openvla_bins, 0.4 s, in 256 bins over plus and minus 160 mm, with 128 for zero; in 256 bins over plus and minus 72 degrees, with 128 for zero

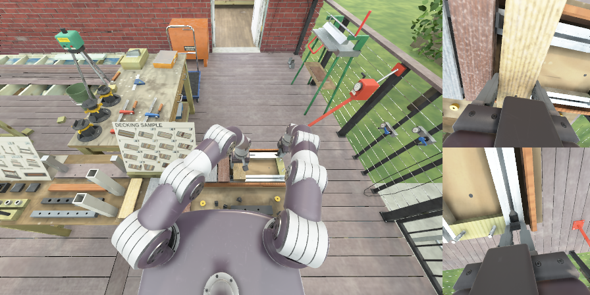R 380 39 1016, 0 57 82, -1 -82 57, 19. L 102 107 934, 0 58 82, 100 0 0, 68. Base. Head 0 55. Camera 908, 0 -57 -82

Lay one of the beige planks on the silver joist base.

128 128 128 128 128 128 0 127 140 147 129 127 127 156 128 128 128 128 128
